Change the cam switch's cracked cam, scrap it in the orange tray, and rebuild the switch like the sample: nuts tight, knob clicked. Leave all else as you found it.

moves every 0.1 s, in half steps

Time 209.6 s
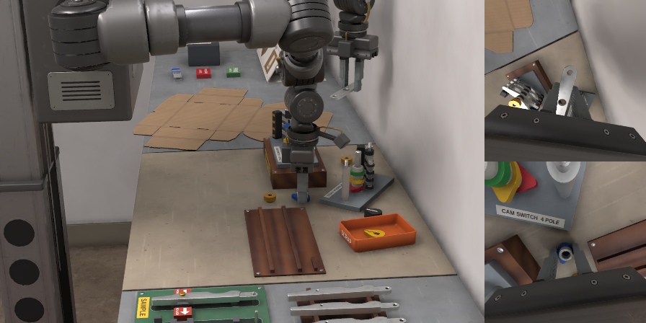C522 R526684648500600500488500401030e521576600 L558642709500600500585500447023e507549737

R501462498
R501440498
R507422503
R516416503
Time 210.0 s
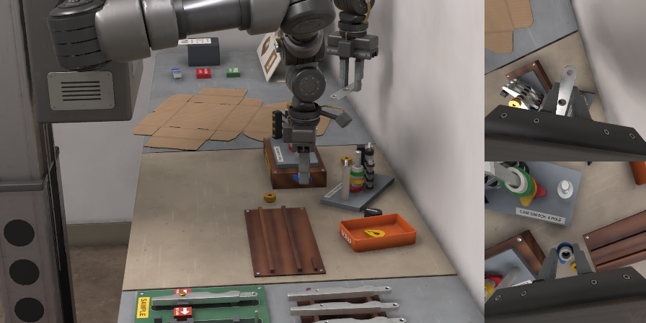C522 R527671648501600500488500401030e521568598 L558642709500600500585500447023e508549737

R528420507
R540436508
R555450510
R566460511
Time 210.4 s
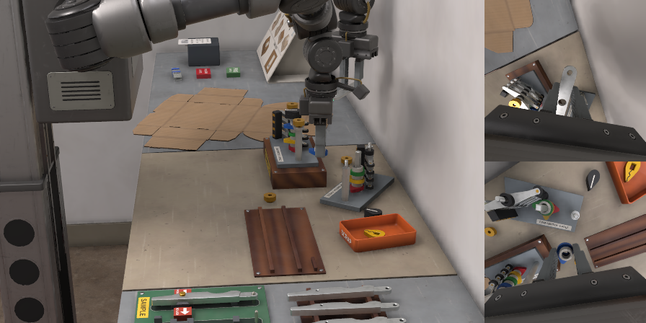C522 R537658650500600500488500401030e520558598 L558642709500600500585500447023e507549737

R569472513
R567486512
R561494511
R553498509
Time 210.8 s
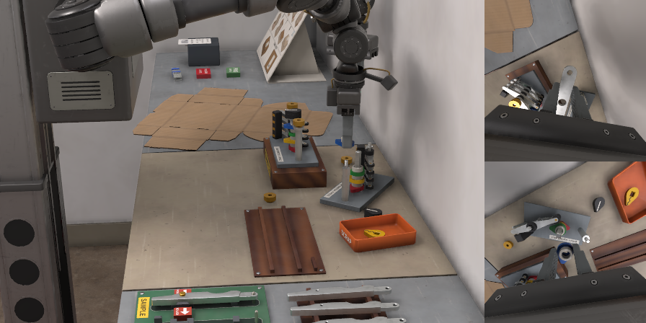C522 R551655652500600500488500401030e518558604 L558642709500600500585500447023e507549737

R539500507
R524504505
R513506501
R504510500e503518504
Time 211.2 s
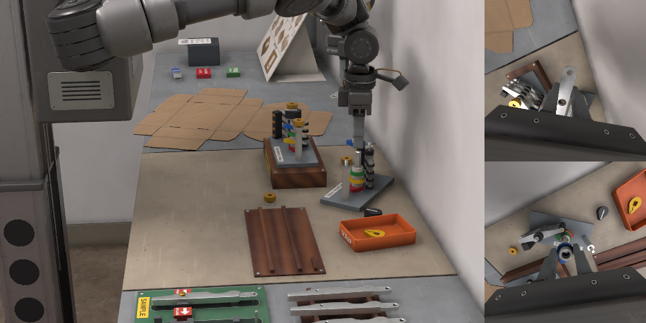C522 R556656653500600500488500401030e518561608 L558642709500600500585500447023e507549737

R500510500
R500508500
hold
R498500499
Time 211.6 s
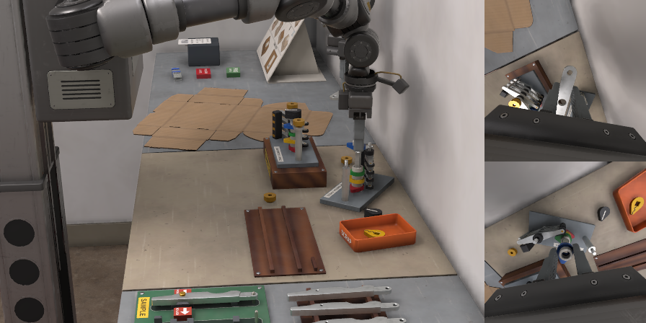C522 R556657653500600500488500401030e518563608 L558642709500600500585500447023e508549737

hold
hold
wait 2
R500502500
R500506500
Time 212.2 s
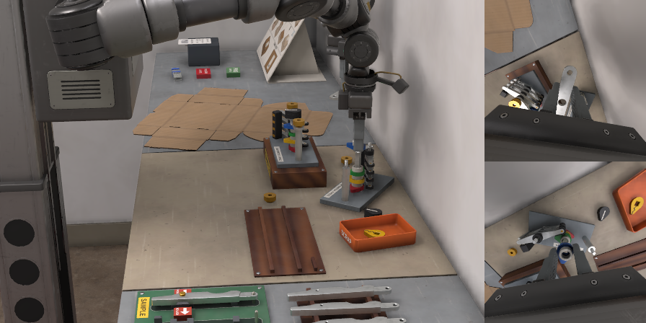C522 R556657653500600500488500401030e518563608 L558642709500600500585500447023e508549737

R500510500
R500512500
R500514500
R500518500
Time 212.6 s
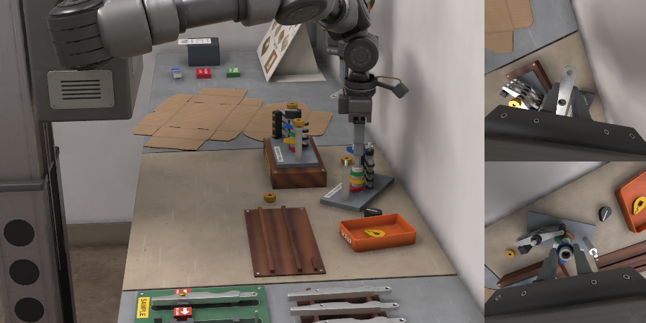C522 R556660653500600500488500401030e518565608 L558642709500600500585500447023e508549737

R500528500
R499534497
R499530497
R500522500
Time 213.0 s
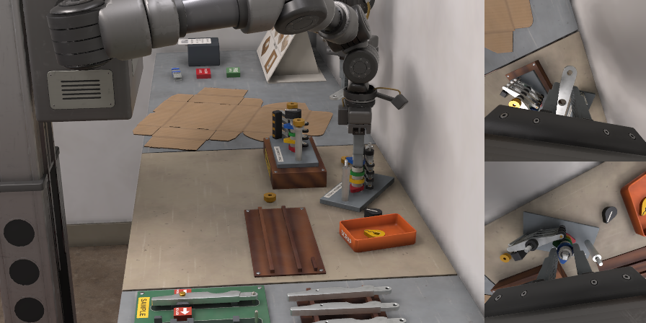C522 R556666653500600500488500401030e518570609 L558642709500600500585500447023e508549737

Re500524504
Re500516500
Le501498498
hold
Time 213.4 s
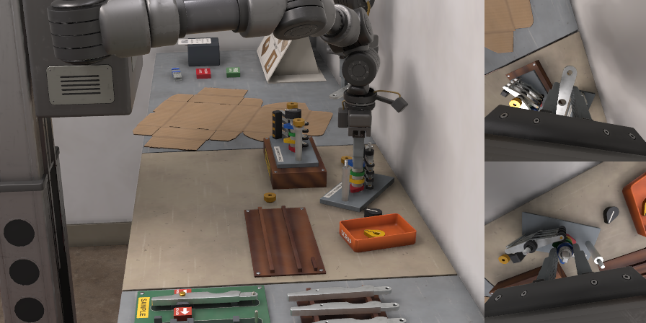C522 R556667653500600500488500401030e519573609 L558641709500600500585500447023e508548737

hold
hold
R498500499499500502510
hold
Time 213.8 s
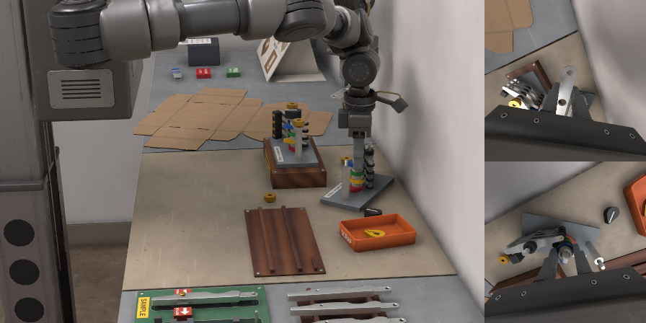C522 R556667653500600500488500401030e519574609 L558642709500600500585500447023e508548737

hold
hold
hold
R500490500
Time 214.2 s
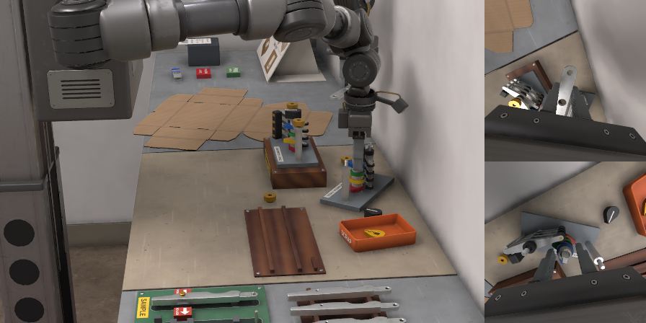C522 R556667653499600500488500401040e519574609 L558642709500600500585500447023e508548737

R500476500
R500458500
R500446500
R496454500500498500500e497460492
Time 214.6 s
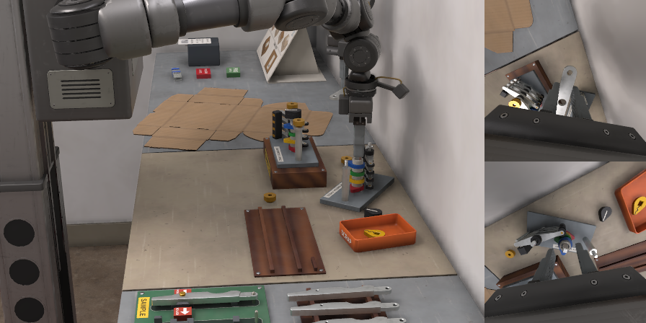C522 R556658653500600500488500401040e519568608 L558642709500600500585500447023e508548737

R490470498500496500500
R478486496500492500500 L500500491
R466494497500486500500 L500502480
R446500492500476500500 L500510462
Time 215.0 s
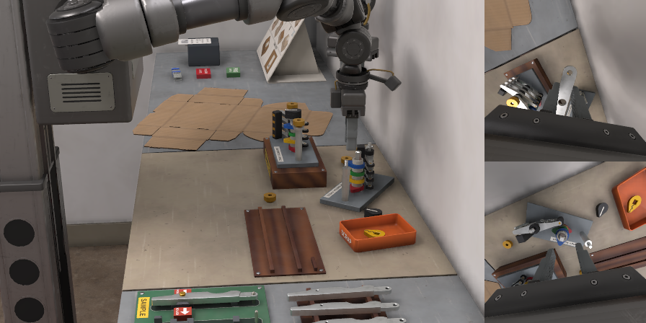C522 R550656652500600500496500400040e519563605 L558642706500600500585500447023e508549736

R432502490500470500500 L502514444
R422510488500466500500 L503518424
R417524489499464502500 L501522408
R415538489499462502500 L503526400e521520423
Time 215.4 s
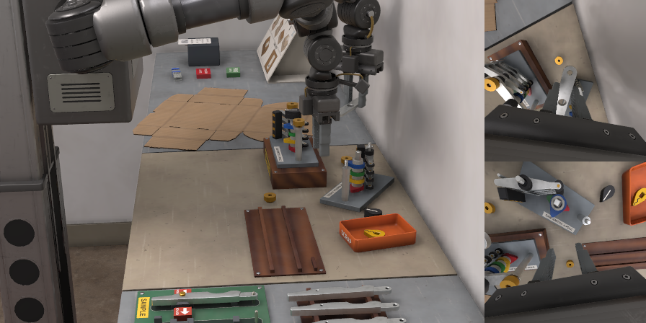C522 R533659650500600499522499402040e520561598 L559647689500600500585500447023e512553725

R415548489502462501500 L504528398e519522418
R415550489502464501500 L503528400e515526416
R417548489499466502500 L502526402498498499500e511530417
R426544492499470502500 L502522415
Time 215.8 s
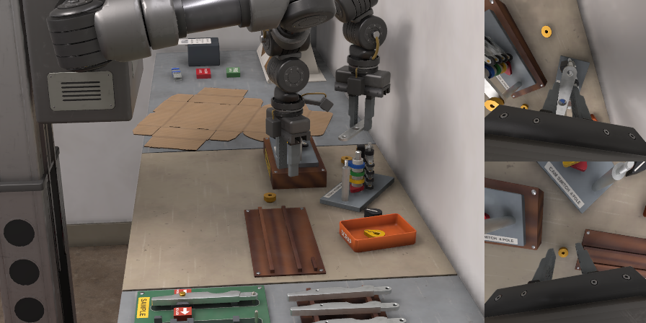C522 R516670648500600500547500412040e521565597 L559653668500600500585500447023e515559707

R443538495500474500500 L501516432
R460538496500482500500 L501516452
R475540497500490500500 L501514470500500500500
R487532499500494500500 L502512486
